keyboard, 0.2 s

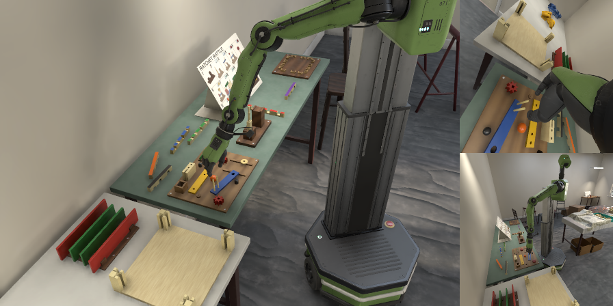R -100 1019 1230, -10 97 21, -63 10 -77, 25, tips 15 19 124, 15 75 126, 7 43 74, -10 40 66. Base. Camera 1131, -3 61 79, 100 5 0

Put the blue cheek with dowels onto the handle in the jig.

> a1 f13 w1 k1
